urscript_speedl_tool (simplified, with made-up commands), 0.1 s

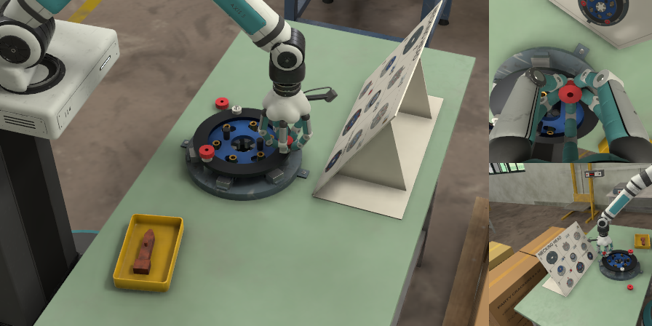R 68 1218 1380, 0 100 0, -72 0 -70, 27, tips 0 -22 146, 20 -6 146, 12 17 146, -12 18 146, -21 -7 146. Base. Camera 2108, -1 68 73, 100 2 0

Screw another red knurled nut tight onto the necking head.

speedl(in_tool([0.000, 0.004, 0.002, 0.00, -0.01, 1.96]), a=5)
rq_move(235)
set_thumb([0.000, 0.000, 0.000])
set_index([0.000, 0.000, 0.000])
set_middle([0.000, 0.000, 0.000])
set_ring([0.000, 0.000, 0.000])
set_little([0.000, 0.000, 0.000])
set_base([0.000, 0.000, 0.00])
